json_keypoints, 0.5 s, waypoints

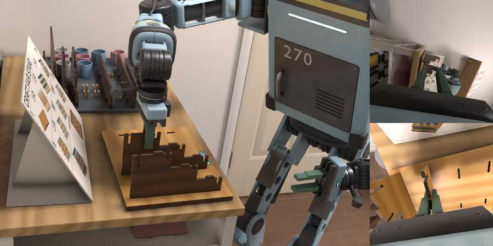R 557 -162 108, 0 0 -100, -48 -88 0, 5. L 308 139 51, 90 -43 1, -1 1 100, 24. Base. Camera 1312 583 724, -68 -57 -46, -68 72 12
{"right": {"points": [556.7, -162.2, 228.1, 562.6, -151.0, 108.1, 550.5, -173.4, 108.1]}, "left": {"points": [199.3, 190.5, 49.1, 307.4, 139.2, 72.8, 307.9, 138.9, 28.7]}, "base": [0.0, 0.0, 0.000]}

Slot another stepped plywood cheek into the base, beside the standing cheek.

{"right": {"points": [556.6, -162.2, 225.8, 565.9, -144.9, 105.8, 547.1, -179.6, 105.8]}, "left": {"points": [199.6, 190.4, 49.0, 307.7, 139.1, 72.7, 308.2, 138.8, 28.6]}}
